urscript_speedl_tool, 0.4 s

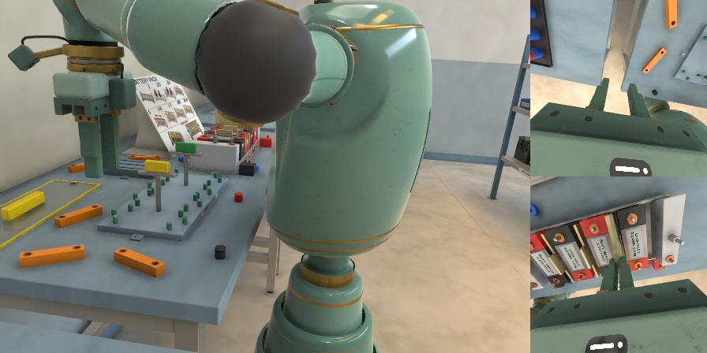R -103 223 1555, 1 100 0, 15 0 99, 5. L -208 162 530, 0 100 1, 14 -1 99, 34. Base. Camera 397, 2 30 95, 100 -5 0

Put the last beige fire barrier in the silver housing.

speedl(in_tool([-0.001, -0.001, 0.096, 0.00, 0.00, 0.00]), a=5) # right
rq_move(254) # right
speedl(in_tool([0.000, 0.000, 0.000, 0.00, 0.00, 0.00]), a=5) # left
rq_move(177) # left
set_base([0.000, 0.000, 0.000])
